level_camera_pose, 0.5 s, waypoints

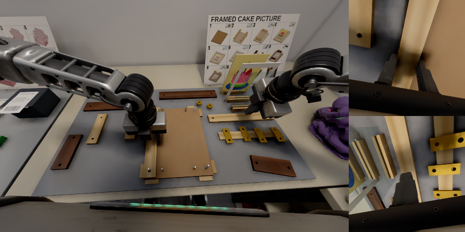R 274 330 270, -2 96 28, 6 28 -96, 0. L -79 371 182, 0 100 1, 100 0 5, 35. Base. Head 2 53. Camera 406, 0 80 60, 100 0 0
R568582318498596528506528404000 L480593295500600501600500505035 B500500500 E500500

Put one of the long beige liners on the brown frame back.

L480593295500600500600500505048
